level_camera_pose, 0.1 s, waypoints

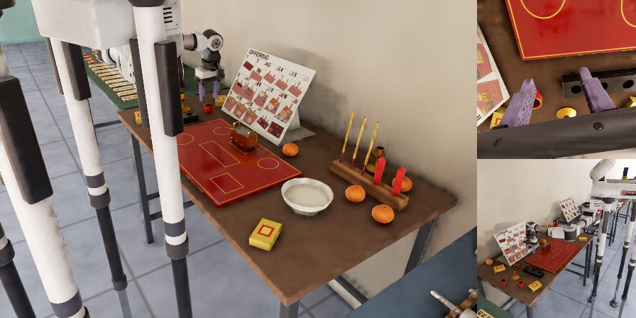R -114 499 1356, -9 99 10, -75 -1 -66, 56. Base. Camera 631, 0 50 87, 100 -1 0
R471625589491599510425499434056 B500500500

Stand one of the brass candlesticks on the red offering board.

R456624610488598513427500432056
